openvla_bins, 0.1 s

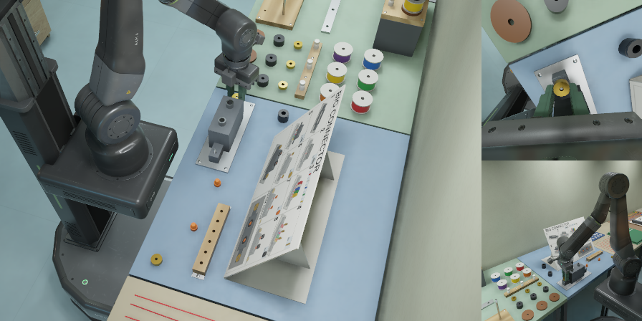R -12 -173 1477, -2 61 80, 82 47 -34, 24. Base. Camera 1188, 0 -56 -83

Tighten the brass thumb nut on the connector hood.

128 128 128 128 149 157 0 128 128 128
